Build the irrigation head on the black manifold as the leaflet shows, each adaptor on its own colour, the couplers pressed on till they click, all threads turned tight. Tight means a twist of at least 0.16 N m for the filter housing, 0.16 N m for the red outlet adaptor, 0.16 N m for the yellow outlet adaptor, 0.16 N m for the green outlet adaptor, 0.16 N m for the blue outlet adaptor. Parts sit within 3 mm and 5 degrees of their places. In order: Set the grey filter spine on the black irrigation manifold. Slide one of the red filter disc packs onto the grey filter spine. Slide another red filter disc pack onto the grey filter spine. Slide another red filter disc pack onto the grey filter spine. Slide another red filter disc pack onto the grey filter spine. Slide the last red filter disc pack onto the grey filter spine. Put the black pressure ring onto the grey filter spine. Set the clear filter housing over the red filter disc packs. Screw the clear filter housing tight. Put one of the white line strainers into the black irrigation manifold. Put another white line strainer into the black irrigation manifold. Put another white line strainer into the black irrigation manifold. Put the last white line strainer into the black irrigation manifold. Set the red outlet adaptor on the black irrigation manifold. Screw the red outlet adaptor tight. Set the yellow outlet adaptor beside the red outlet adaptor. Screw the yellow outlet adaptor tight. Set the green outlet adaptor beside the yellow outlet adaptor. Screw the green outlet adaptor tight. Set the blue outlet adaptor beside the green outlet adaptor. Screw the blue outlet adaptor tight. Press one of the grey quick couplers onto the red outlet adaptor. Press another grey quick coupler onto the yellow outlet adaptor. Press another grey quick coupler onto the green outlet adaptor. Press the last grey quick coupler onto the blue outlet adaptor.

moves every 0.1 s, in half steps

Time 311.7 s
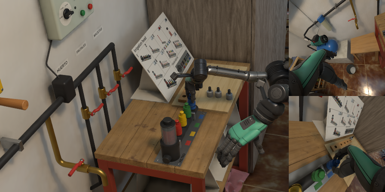C532 R522778674499600499486501599020t514529624i524565625m506563624r490542557l478541552e606749657 L544720512500600500599500515096t515512623i521394624m504394625r487393622l472396602e630690459

R499498497501530498500r500501499
hold
hold
R498498499500496500500t504515496i499492498m500494498
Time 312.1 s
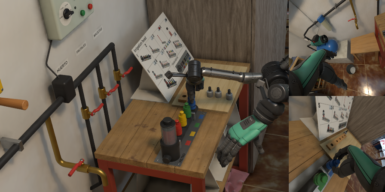C532 R522778674500600500509500600020t514529624i524565625m506563624r490543556l478542551e602747654 L544720512500600500599500515096t515512623i521394624m504394625r487393622l472396602e630690459

R498498499500494500500t501505499i500497499m500498499
R498498499500488500500t500499500i500501500m500501500
R498498499500476500500t500499500i500501500m500501500e516506520
R498498499502442501500t500498500i500502500m500502500
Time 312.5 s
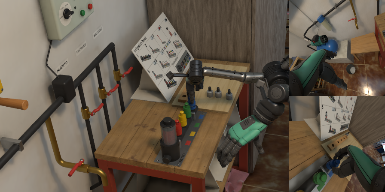C532 R522778674500600500499500600024t514527624i524567625m506565625r490543556l478542551e604748656 L544720512500600500599500515096t515512623i521394624m504394625r487393622l472396602e630690459

R497498501502406501500t500498500i500502500m500502500
R500498500502386501500t500497500i500503500m500503500
R502498501502382501500e579498589
R502498501502382501500
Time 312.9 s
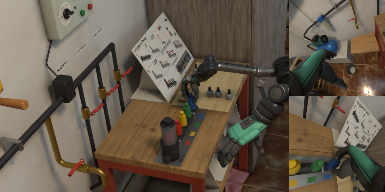C532 R521778674500600500432500574030t514524624i524570625m506568625r490543556l478542551e619751671 L544720512500600500599500515096t515512623i521394624m504394625r487393622l472396602e630690459

R501498503502382501500r500499501l500499501
R499498502502382501500m500501500r500499502
R499498502499384502500r500498506l501498505
R499498504499384502500t501500500i499500500m500501500l500500504
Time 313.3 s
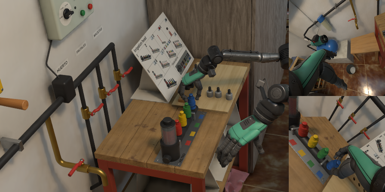C532 R521778674501600501400501498031t514523624i524570626m506569625r490541559l478540553e627743687 L544720512500600500599500515096t515512623i521394624m504394625r487393622l472396602e630690459

R498498506499384502500l500499503
R498498506499384502500r500500502l500500502e445464511
R499498504500384500500r500500502
R498500499500382500500r500500502l501500502
